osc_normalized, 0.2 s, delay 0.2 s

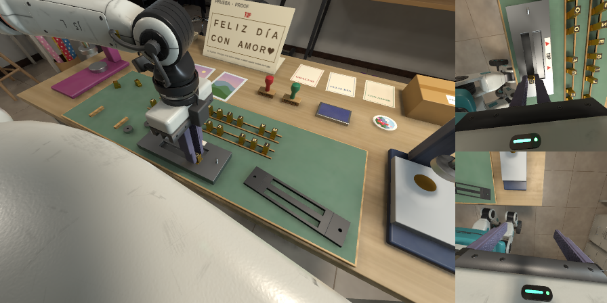R 270 -336 1039, 0 0 -100, 0 -100 0, 128. L 302 260 816, 0 0 -100, 99 12 0, 19. Base. Head 35 53. Camera 131 43 1174, 49 35 -80, 58 -82 0

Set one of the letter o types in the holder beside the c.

[0.000, 0.000, 0.000, 0.000, 0.000, 0.000, -1.00, 0.149, 0.178, 0.034, 0.000, 0.000, 0.000, 0.53, 0.000, 0.000, 0.000, 0.000, 0.000]
